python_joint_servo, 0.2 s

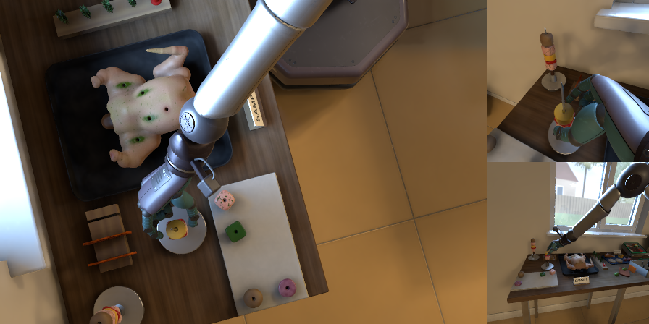R joints -29 60 -21 78 -46 -10 115, 743 223 128, 26 54 -80, 90 -43 0, 31, tips 16 15 125, 15 78 125, 7 44 67, -10 41 59, -22 41 54. Torso joints 788. Camera 667 311 1333, -7 -7 -99, -69 72 0
arm.servo_j([-0.513, 1.055, -0.375, 1.358, -0.805, -0.181, 2.000])
arm.gripper.move(0.031)
arm.move_thumb(0.016, 0.015, 0.125)
arm.move_index(0.015, 0.078, 0.125)
arm.move_middle(0.007, 0.044, 0.067)
arm.move_ring(-0.010, 0.041, 0.059)
arm.move_little(-0.022, 0.041, 0.054)
torso.move(0.788)

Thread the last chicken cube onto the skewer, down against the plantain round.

arm.servo_j([-0.512, 1.053, -0.375, 1.361, -0.810, -0.182, 2.004])
arm.move_thumb(0.015, 0.016, 0.124)
arm.move_index(0.015, 0.079, 0.125)
arm.move_middle(0.006, 0.043, 0.073)
arm.move_ring(-0.010, 0.041, 0.061)
arm.move_little(-0.022, 0.040, 0.057)
